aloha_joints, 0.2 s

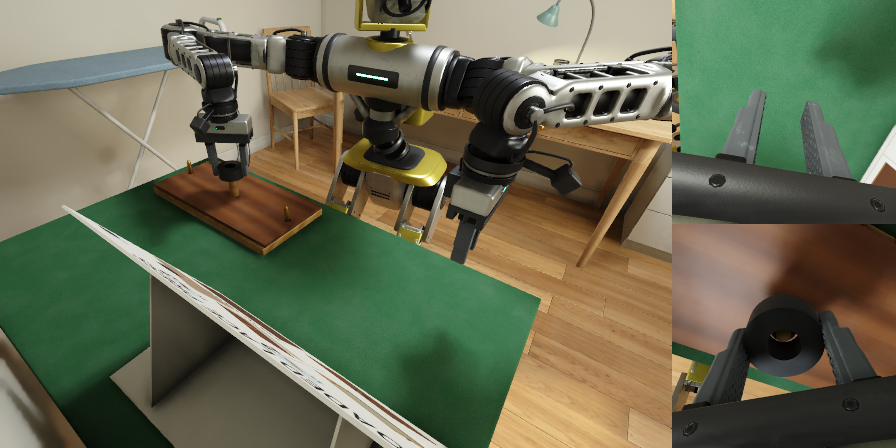R joints 99 65 -96 131 -86 89 34, 330 -230 92, 0 0 -100, 51 -86 0, 54. L joints 124 65 -117 112 104 -89 -52, 394 299 147, 0 0 -100, 99 -10 0, 30. Torso joints 310. Base. Camera 837 332 474, -70 -40 -59, -51 86 3
[2.160, 1.134, -2.036, 1.958, 1.822, -1.555, -0.907, 0.27, 1.729, 1.139, -1.681, 2.283, -1.499, 1.550, 0.601, 0.49, 0.310, 0.000, 0.000, 0.000]

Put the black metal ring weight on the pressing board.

[2.160, 1.135, -2.036, 1.958, 1.822, -1.554, -0.907, 0.27, 1.708, 1.137, -1.744, 2.284, -1.559, 1.492, 0.603, 0.40, 0.311, 0.000, 0.000, 0.000]
